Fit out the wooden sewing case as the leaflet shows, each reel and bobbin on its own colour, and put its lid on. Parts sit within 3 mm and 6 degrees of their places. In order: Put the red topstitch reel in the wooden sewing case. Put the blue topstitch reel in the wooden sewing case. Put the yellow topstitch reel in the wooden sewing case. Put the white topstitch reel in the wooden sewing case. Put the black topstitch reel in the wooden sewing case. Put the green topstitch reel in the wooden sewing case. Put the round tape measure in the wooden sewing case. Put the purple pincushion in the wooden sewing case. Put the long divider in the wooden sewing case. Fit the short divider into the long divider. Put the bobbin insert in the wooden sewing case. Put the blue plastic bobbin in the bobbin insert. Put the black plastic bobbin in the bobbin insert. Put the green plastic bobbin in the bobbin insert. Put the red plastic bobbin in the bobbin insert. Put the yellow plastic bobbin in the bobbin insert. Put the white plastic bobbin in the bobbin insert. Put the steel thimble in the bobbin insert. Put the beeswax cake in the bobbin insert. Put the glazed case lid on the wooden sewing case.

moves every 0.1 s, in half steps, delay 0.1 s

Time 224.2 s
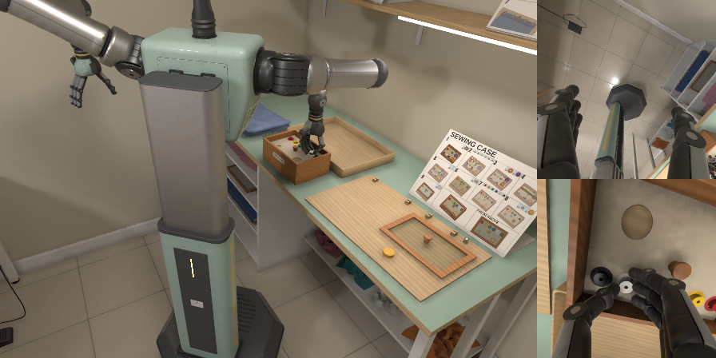C534 R552704611500600501422499562017t500482645i523512646m500516647r477513646e588600554 L341638585501600500565500576126t500576645i523426647m500426647r477426647e332539515

R498502499t500501500m500499500
R498500499t500499500m500501500
Ri500501500r500501500
Rt500499500i500502500m500501500r500502500
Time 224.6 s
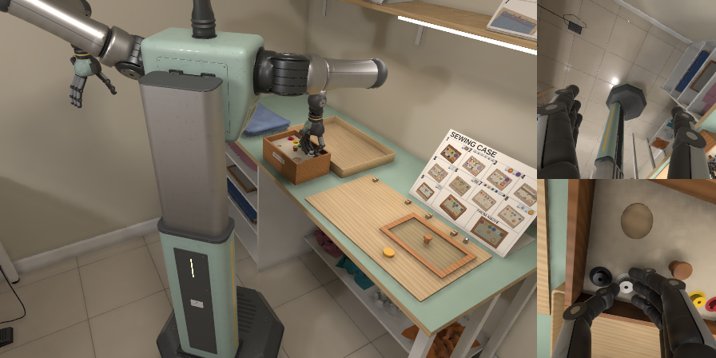C534 R552705611500600501422499562018t500481645i523512646m500517647r477513646e587601555 L341638585501600500566500576126t500576645i523426647m500426647r477426647e332539515

Rt500498500m500501500
Rt500496500i500504500m500503500r500504500
Rt500496500
Rt500495500m500502500
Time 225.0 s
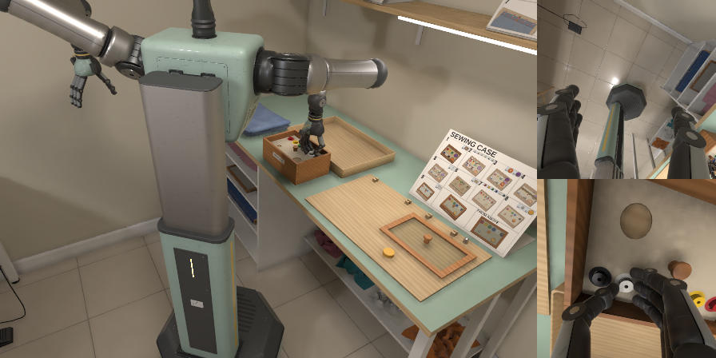C534 R552705611500600501422499562021t500480645i523514646m500518647r477515646e587601555 L341638585501600500566500576126t500576645i523426647m500426647r477426647e332539515

hold
hold
R501500498
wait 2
R501480498
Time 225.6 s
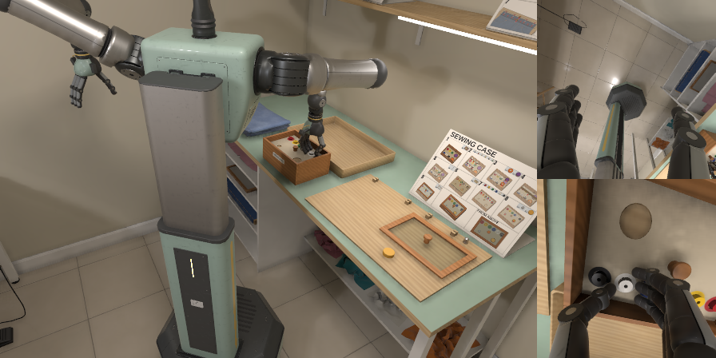C534 R552705611500600501422499562026t500476645i523516646m500520647r477517646e587601555 L341638585501600500565500576126t500576645i523426647m500426647r477426647e332539515

R503462497
R509452493t500502500i500502500r500501500
R521454484t500501500i500504500m500501500r500503500
R546466468
